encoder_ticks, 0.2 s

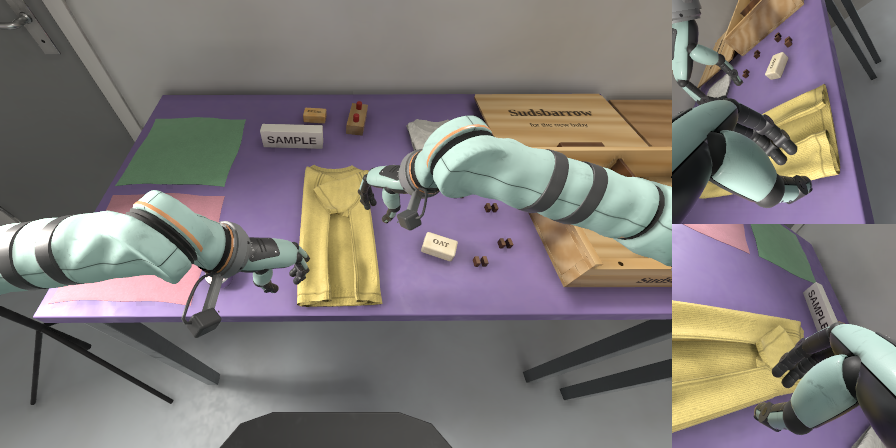R joints 65 52 -54 117 78 -80 59, 484 -72 102, 0 0 -100, 76 65 0, 27, tips 13 19 104, 18 59 105, 3 58 105. L joints 57 59 -53 140 80 -78 51, 354 77 92, 0 0 -100, -50 87 0, 22, tips 13 -22 105, 18 -57 105, 3 -57 105. Torso joints 222. Base. Head 0 45. Camera 152 0 515, 59 0 -81, 0 -100 0
2793,2637,1435,3382,2940,1133,2722,27,13,19,104,18,59,105,3,58,105,2693,2723,1444,3641,2953,1161,2633,22,13,-22,105,18,-57,105,3,-57,105,222,0,0,2048,2048,2560

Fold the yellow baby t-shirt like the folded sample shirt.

2793,2636,1435,3378,2940,1135,2719,26,13,20,104,18,60,105,3,58,105,2695,2721,1444,3635,2952,1160,2636,22,13,-22,104,18,-57,106,3,-58,105,222,0,0,2048,2049,2560
